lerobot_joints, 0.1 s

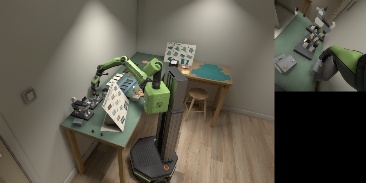R joints -42 123 67 50 83, 532 -501 80, 11 -7 -99, 68 73 2, 43, tips 15 17 124, 24 75 126, 7 75 125, -10 43 56. Torso joints 524. Base. Camera 479 1048 1072, -21 -80 -57, -97 24 2
{"j1.pos": -41.9, "j2.pos": 122.6, "j3.pos": 66.8, "j4.pos": 50.1, "j5.pos": 82.9, "grip.pos": 45, "thumb_x.pos": 15.0, "thumb_y.pos": 17.1, "thumb_z.pos": 124.4, "index_x.pos": 23.9, "index_y.pos": 75.3, "index_z.pos": 125.5, "middle_x.pos": 6.6, "middle_y.pos": 75.4, "middle_z.pos": 125.2, "ring_x.pos": -10.0, "ring_y.pos": 42.9, "ring_z.pos": 56.0, "t1.pos": 523.5, "forward.pos": 0.0, "left.pos": 0.0, "turn_left.pos": 0.0}

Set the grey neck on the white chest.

{"j1.pos": -42.1, "j2.pos": 122.6, "j3.pos": 67.0, "j4.pos": 49.8, "j5.pos": 82.9, "grip.pos": 29, "thumb_x.pos": 16.0, "thumb_y.pos": 32.2, "thumb_z.pos": 122.2, "index_x.pos": 23.4, "index_y.pos": 67.1, "index_z.pos": 124.3, "middle_x.pos": 6.3, "middle_y.pos": 68.1, "middle_z.pos": 123.3, "ring_x.pos": -10.0, "ring_y.pos": 42.9, "ring_z.pos": 56.0, "t1.pos": 547.2, "forward.pos": 0.1, "left.pos": 0.0, "turn_left.pos": 0.0}
